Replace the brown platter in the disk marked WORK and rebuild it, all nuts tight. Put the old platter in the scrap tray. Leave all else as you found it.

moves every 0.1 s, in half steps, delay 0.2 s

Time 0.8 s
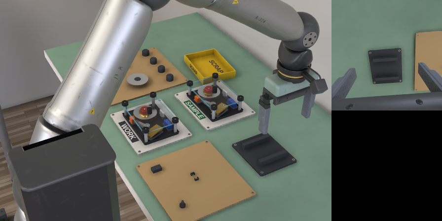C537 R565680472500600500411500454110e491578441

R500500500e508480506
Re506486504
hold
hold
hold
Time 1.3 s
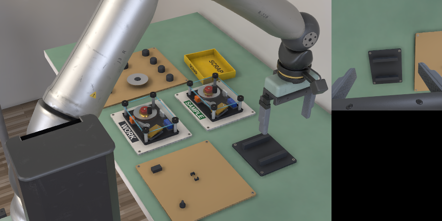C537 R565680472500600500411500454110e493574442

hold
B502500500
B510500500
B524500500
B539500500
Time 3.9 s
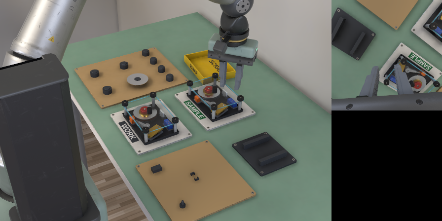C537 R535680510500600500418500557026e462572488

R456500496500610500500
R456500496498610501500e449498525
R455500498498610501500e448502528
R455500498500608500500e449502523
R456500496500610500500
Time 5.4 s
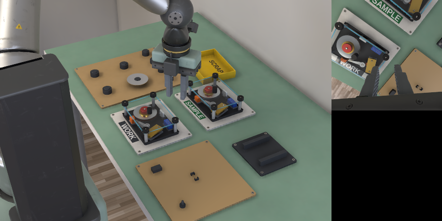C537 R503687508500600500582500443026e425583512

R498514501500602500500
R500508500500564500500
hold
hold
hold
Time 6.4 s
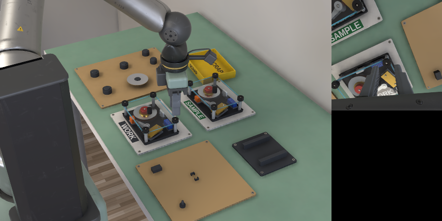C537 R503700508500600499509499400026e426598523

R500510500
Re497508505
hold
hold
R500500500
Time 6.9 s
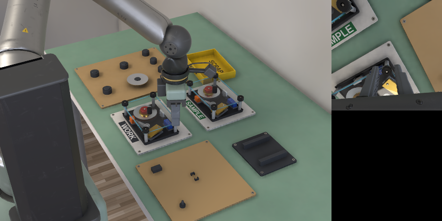C537 R503704508500600500503500400026e427601525

R500500500500498500483
R500500500500490500500
R500500500500476500500
R501500502500438500500
R501500502500400500500
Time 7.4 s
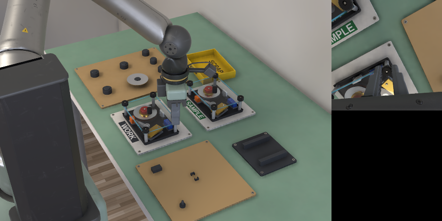C537 R503704508500600500512500401017e427600524

R501500502500384500493
R501500502500382500500e520468477
R501500502501382502500
R501500502501382502500
R501500502501382502500
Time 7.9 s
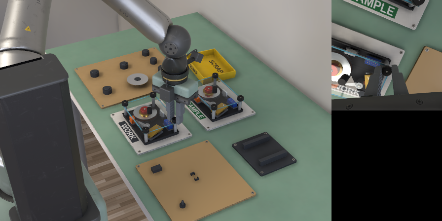C537 R503704508500600500591500460017e432591518

R501500502503380501500e527466468
R501500502503382501500
R501500502501382502500
R501500502501382502500
R501500502501382502500
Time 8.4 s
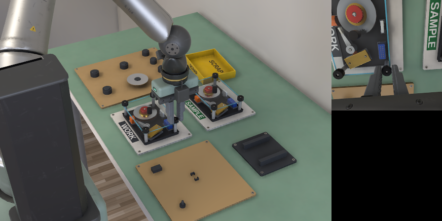C537 R503704508500600500576500565017e439582509

R501500502500382500500
R501500502500382500500
R501500502501380502500
R501500502501382502500
R501500502501382502500e530484469
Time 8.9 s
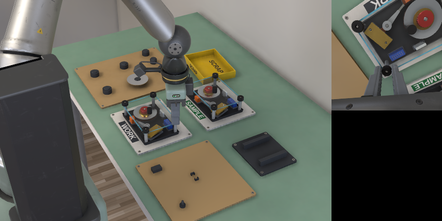C537 R503704508500600500475500597017e448574499

R501500502502382499500
R501500502502382499500
R500500500501382502500
R500500500501382502500
R500500500501382502500
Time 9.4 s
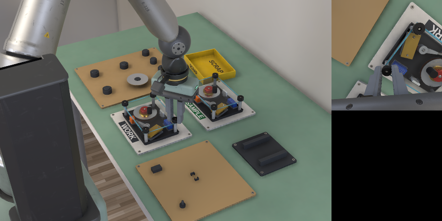C537 R503704508500600500402500519017e456570490

R501500502501382502500
R501500502501384502500
R501500502500384500500e523496473
R501500502500382500500
R501500502501382502500
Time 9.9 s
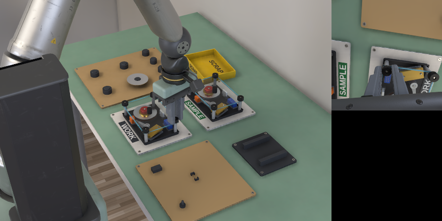C537 R503704508500600499440500420017e464569481

R501500502501382502500
R501500502501384502500
R501500502501392502500e533502461
R503500501502432499500
R503500501502476499500
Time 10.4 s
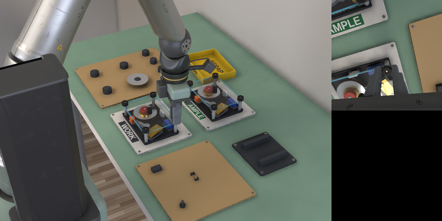C537 R503704508500600499544499410017e472569473

hold
hold
R500500500500500500500
hold
hold
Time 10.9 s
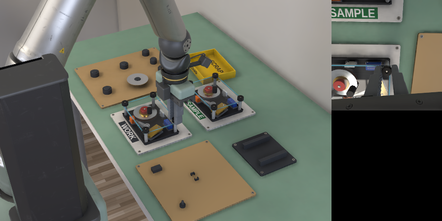C537 R503704508500600500554500416017e473569471

hold
R502500499500512500510
R502502499500528500508e505502496
R502502499500564500500
R500500500500600500500
R499500503500616500500
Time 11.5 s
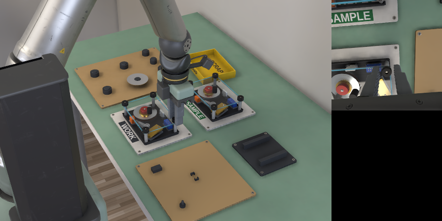C537 R504705507500600500531500405025e472569472

R500500500500618500500
R500500500499616498500
R500500500499616498500
R500500500500618500500
R499500498500618500500
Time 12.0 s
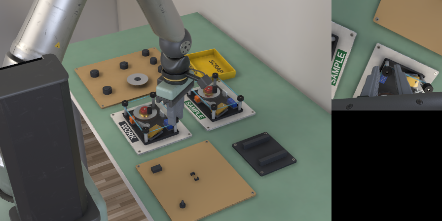C537 R503704508500600500429500430025e466569479

R500500500500618500500
R500500500500616500500
R500500500500616500500
R498500501498618501500
R500500500498618501500
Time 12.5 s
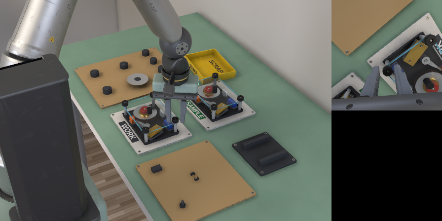C537 R503704508500600500406500534025e459570487

R500500500500616500500e468512538
R500500500499616498500
R500500500499618498500
R500502500500618500500
R500500500500618500500
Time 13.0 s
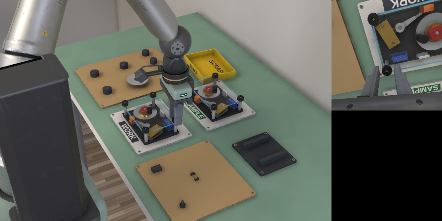C537 R503704508500600500490500599025e450573497

R500500500500616500500
R500500500500616500500
R500500500500618500500
R500500500499618498500
R499502498499618498500
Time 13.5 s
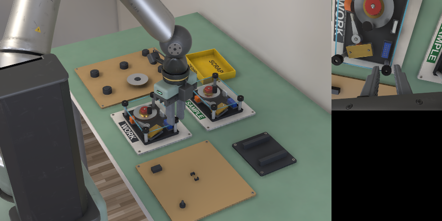C537 R503704508500600500585500553025e442579507

R500502500500618500500
R500500500500618500500
R500500500500616500500e470538535
R500500500500618500500
R500500500500618500500
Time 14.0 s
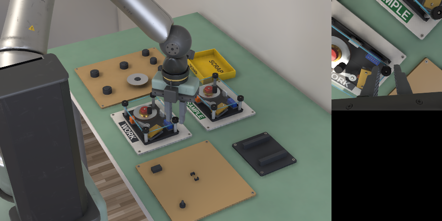C537 R503704508500600500584500446025e434588516

R500500500500616500500e469548534
R500500500500610500500
R501500502498568501500
R502500499498524501500
hold
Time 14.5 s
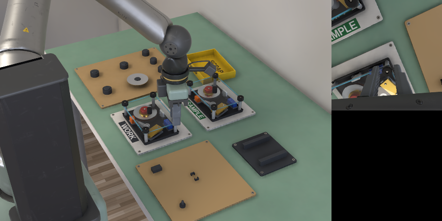C537 R503704508500600500504500400025e428599523

hold
R499500498500488500487
R500500500502472499500
R500500500502438499500
R500500500500402500500e511474484
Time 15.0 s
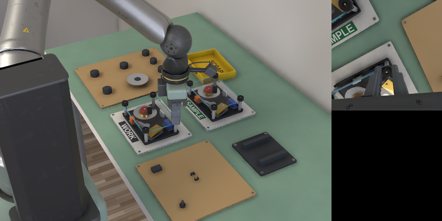C537 R503704508500600500512500401017e428598523

R500500500500386500500
R499500498500382500500
R499500498500382500500
R499500498501382502500e527466472
R499500498501382502500
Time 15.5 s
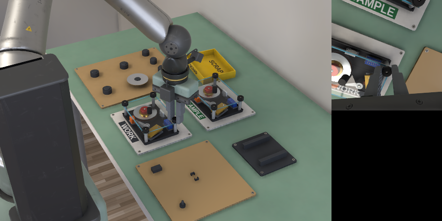C537 R503704508500600500591500460017e433589516

R501500497500382500500
R501500497500382500500
R501500497500382500500
R501500497500382500500
R502500499500382500500
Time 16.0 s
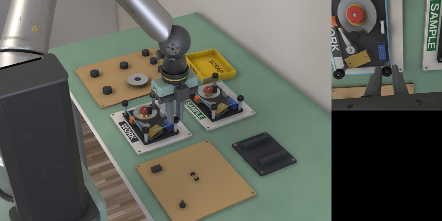C537 R503704508500600500576500565017e441579507

R504500499500382500500
R504500499500382500500
R504500499500384500500e526486470
R504500499500384500500
R503500501500382500500
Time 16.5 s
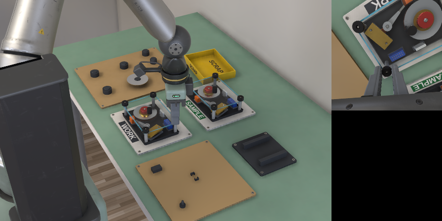C537 R503704508500600500475500597017e450573497

R503500501500382500500
R503500501500382500500
R503500501500382500500
R503500501500382500500
R503500501500382500500
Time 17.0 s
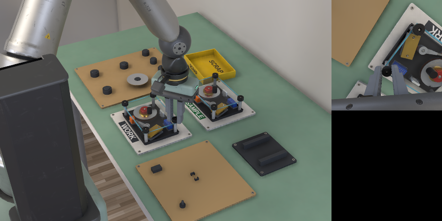C537 R503704508500600500402500519017e457570488

R501500502501382502500
R501500502501384502500
R501500502501382502500
R501500502501382502500
R500500500501382502500
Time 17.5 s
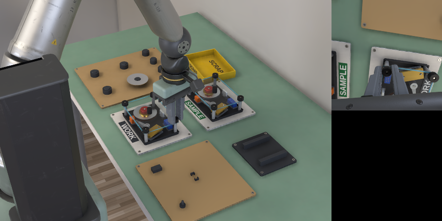C537 R503704508500600499440500420017e465569480

R500500500503384501500
R500500500502384499500e523500475
R500500500500390500500e528502470
R500500500500432500500
R500500500500476500500
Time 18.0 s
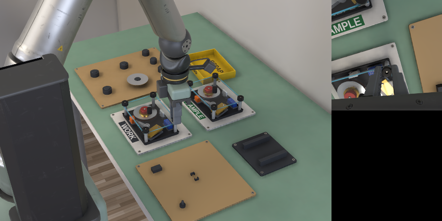C537 R503704508500600500544500410017e472569472

hold
hold
R500500500500512500510
R500500500500528500508
R499500498500564500500
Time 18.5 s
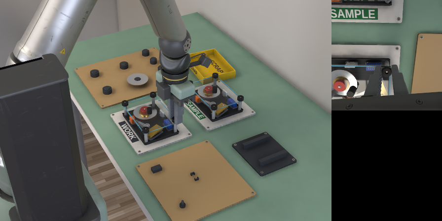C537 R503704508500600500551500414027e473569470

R499500498500598500500
R500500500500614500500
R501500502500618500500
R500500500500618500500
R500500500500618500500
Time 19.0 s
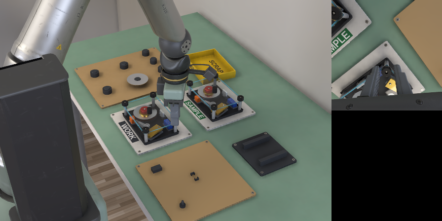C537 R503704508500600500466500406025e468568476

R500500500500618500500
R500500500498616501500
R500500500498616501500
R500500500499618498500
R498502501499618498500
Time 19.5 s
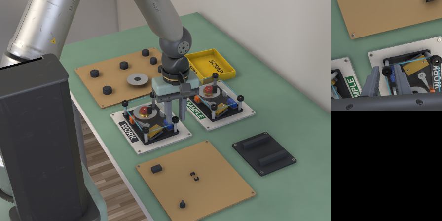C537 R503704508500600500401500489025e461569484

R498502501500616500500
R500500500500616500500
R500500500500618500500e468514538
R500500500500618500500
R500500500500616500500
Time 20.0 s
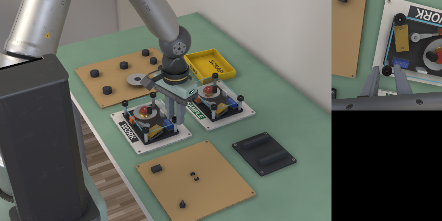C537 R503704508500600500448500585025e453572493

R499500498500616500500
R500500500500618500500
R500500500500618500500
R500500500500616500500
R500500500500618500500
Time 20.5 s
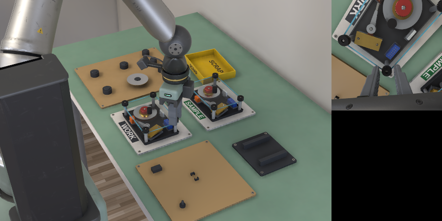C537 R503704508500600500554500584025e445576503

R500500500498618501500
R500500500498616501500
R500502500499616498500e467536539
R500502500499618498500
R500500500500618500500
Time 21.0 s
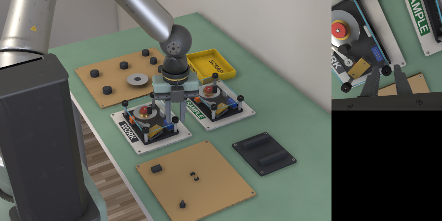C537 R503704508500600500599500488025e436585513

R500500500500618500500
R500500500500618500500
R500500500499618498500
R500500500499608498500e477538525
R500500500500566500500
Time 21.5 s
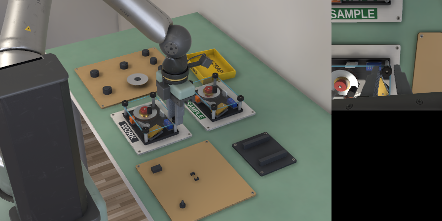C537 R503704508500600500532500405025e430594521

R500500500500524500500
hold
hold
R500502500500490500487
R500500500500474500500
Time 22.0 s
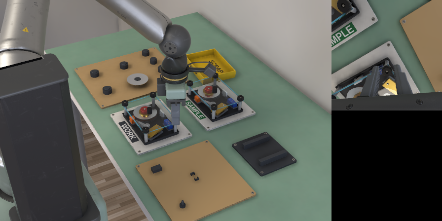C537 R503704508501600500502500400025e428597523

R500500500501436502500
R500500500501400502500
R500500500500384500500e520468477
R500500500500382500500
R500500500500382500500
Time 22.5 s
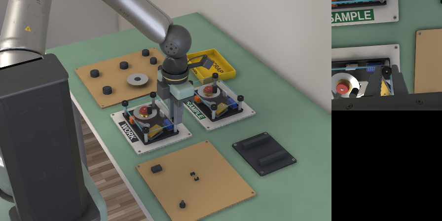C537 R503704508500600500565500424017e432591519

R500500500500382500500
R500500500500384500500
R500500500501382502500
R500500500501382502500
R500500500501382502500e529474467
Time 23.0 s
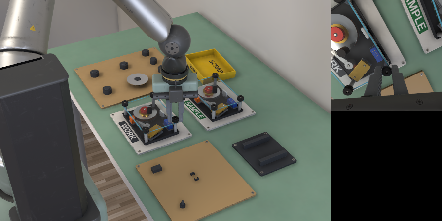C537 R503704508500600500597500526017e439582510

R502500499501382502500
R502500499500382500500
R502500499500384500500
R502500499500382500500
R502500499500382500500
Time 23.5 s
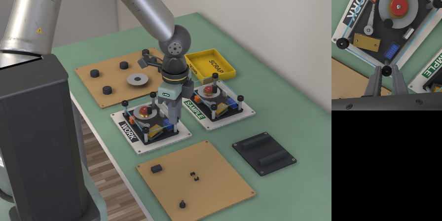C537 R503704508500600500519500598017e447575500

R502500499501382502500
R502500499501384502500
R502500499500384500500
R502500499500382500500
R500500500500382500500
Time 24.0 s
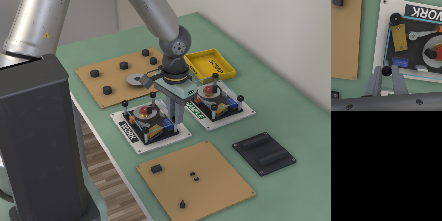C537 R503704508500600500420500560017e456570490

R500500500500382500500
R500500500500382500500
R500500500501384502500e523496475
R500500500501384502500
R500500500500382500500
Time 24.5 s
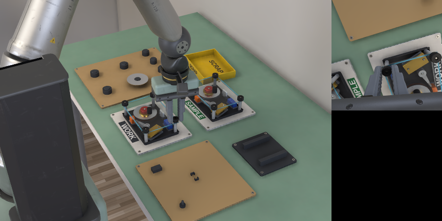C537 R503704508500600500411500454017e463569482

R500500500500382500500
R500500500501384502500
R500500500501384502500
R500500500500382500500
R500500500500390500500
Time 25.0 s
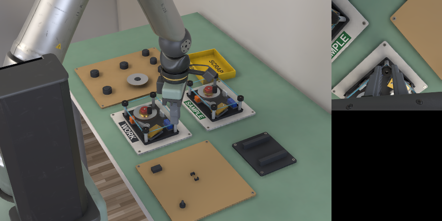C537 R503704508500600500503500400017e470568474

R500500500500432500500
hold
hold
R500500500500500500500
hold
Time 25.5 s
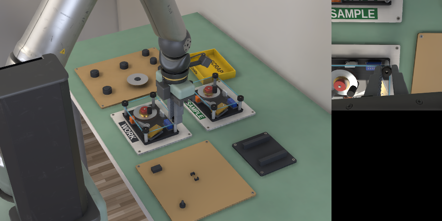C537 R503704508500600500553500416017e473569470

hold
R500500500500510500510
R500500500500526500508
R500500500500564500500
R500500500500600500500
R500500500500614500500
R500500500500616500500
